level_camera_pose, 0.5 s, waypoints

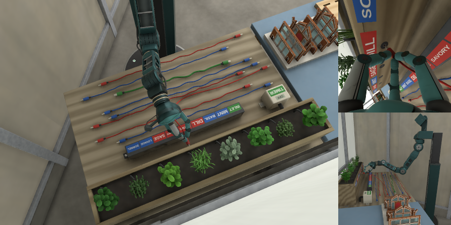R 18 929 267, 50 65 -57, 2 65 76, 8, tips 0 -17 153, 8 5 152, -8 5 152. Base. Camera 1057, -4 93 37, 100 4 0
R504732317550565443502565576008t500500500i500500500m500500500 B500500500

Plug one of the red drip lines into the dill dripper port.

R506732313550565443501565576000i487493492m513492493
